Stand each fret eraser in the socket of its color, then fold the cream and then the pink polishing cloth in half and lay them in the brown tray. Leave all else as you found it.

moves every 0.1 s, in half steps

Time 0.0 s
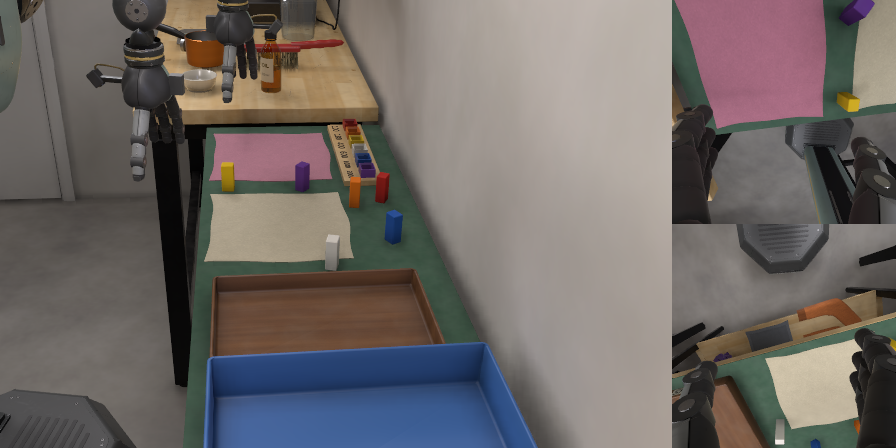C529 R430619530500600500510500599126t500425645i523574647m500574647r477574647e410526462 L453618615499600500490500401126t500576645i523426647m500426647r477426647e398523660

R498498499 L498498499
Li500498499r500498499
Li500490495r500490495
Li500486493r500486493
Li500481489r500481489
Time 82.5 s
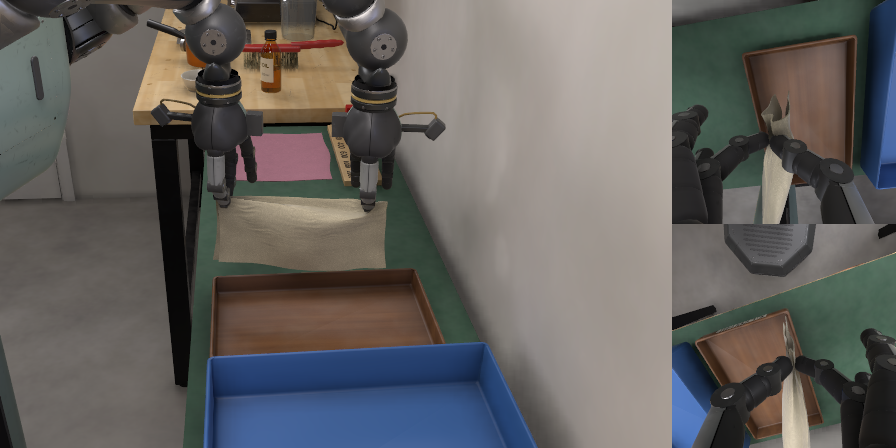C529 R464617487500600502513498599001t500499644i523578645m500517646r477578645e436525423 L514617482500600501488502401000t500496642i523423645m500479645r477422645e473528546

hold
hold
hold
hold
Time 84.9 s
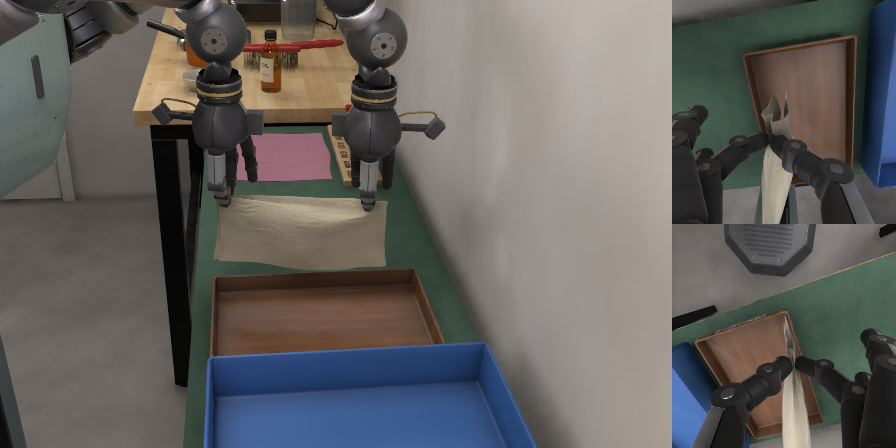C529 R464617488500600501513499599001t500499644i523578645m500517646r477578645e436525422 L514617484500600501488501401000t500496642i523423645m500479645r477422645e473528545

hold
hold
hold
hold
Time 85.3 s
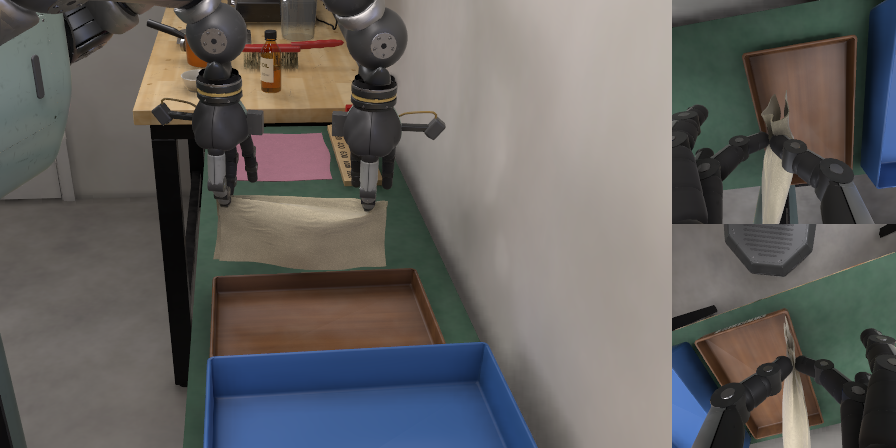C529 R464617488500600501513499599001t500499644i523578645m500517646r477578645e436525422 L514617484500600501488501401000t500496642i523423645m500479645r477422645e473528545

hold
hold
hold
R516500497500484500500 L511498516500488500500
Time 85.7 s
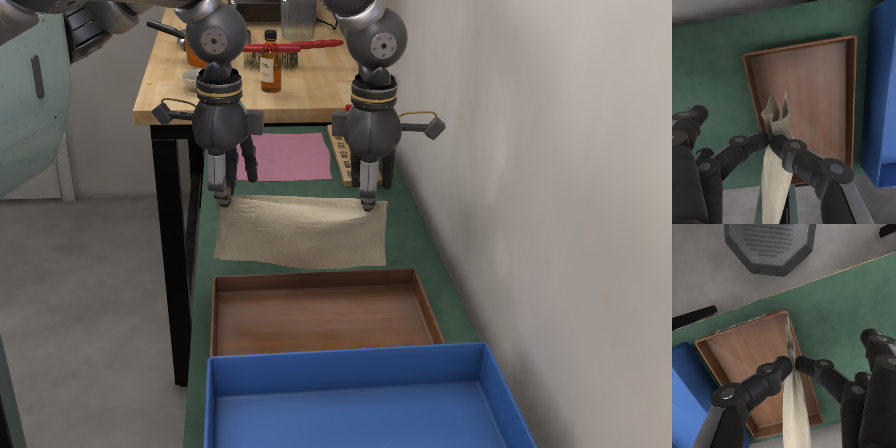C529 R464617488500600501512499599001t500499644i523578645m500517646r477578645e436525422 L514617484500600501489501401000t500496642i523423645m500479645r477422645e473528545

R534506494500468500500 L526500530500476500500
R538530495498466501500 L535520540498470501500
R529554493498474501500 L535542540498472501500
R516564485499486498500 L524558518500482500500
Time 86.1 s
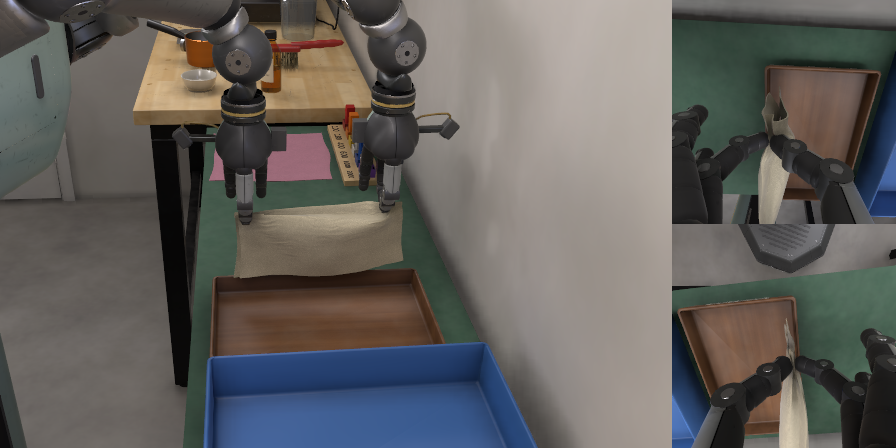C529 R472625487499600500490500599001t500499644i523578645m500517646r477578645e438528425 L522623493500600500509500400000t500496642i523423645m500479645r477422645e475532549

R505560474 L509564487
R500552458 L500558465501498498500
R500542452502500499500e505520469 L498546452
R502538451 L500540450
